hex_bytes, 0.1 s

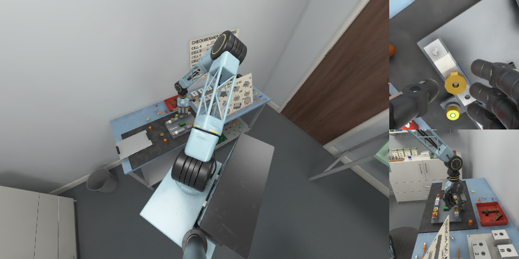R -93 869 804, 0 100 0, -7 0 -100, 37, tips 0 -31 176, 30 28 178, 0 29 178, -30 29 178. Base. Camera 967, 0 82 57, 100 0 0

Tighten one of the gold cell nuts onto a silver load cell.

7FE8008187FE8015ECC3B800800800800800800800800800800800800800800800
